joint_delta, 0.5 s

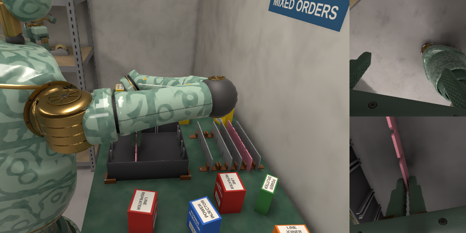R joints 108 34 -104 131 -123 94 20, 369 -111 53, 0 -1 -100, 75 -66 0, 6. L joints 32 134 -23 120 153 -86 32, 339 461 232, 0 0 -100, 0 -100 0, 110. Torso joints 228. Base. Camera -82 -654 558, 67 56 -49, 66 -75 5

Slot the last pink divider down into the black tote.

R516501514503520512493513
